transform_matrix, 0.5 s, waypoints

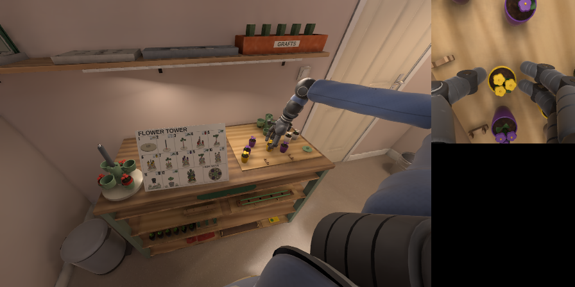R 633 -645 67, 18 15 -97, 79 -61 6, 49, tips 0 -37 177, 15 34 178, -15 35 179. Base. Head -25 39. Camera 132 -46 647, 70 -32 -63, -42 -91 0
matrix: 0.583 0.791 0.185 0.633 0.779 -0.609 0.149 -0.645 0.230 0.057 -0.971 0.067; gripper: 0.049; thumb: 0.000 -0.037 0.177; index: 0.015 0.034 0.178; middle: -0.015 0.035 0.179
base: 0.000 0.000 0.000
head: -0.436 0.682

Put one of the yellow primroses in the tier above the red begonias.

matrix: 0.580 0.793 0.187 0.632 0.779 -0.607 0.158 -0.645 0.239 0.054 -0.970 0.065; gripper: 0.041; thumb: 0.000 -0.032 0.177; index: 0.015 0.030 0.178; middle: -0.015 0.030 0.178
head: -0.434 0.682
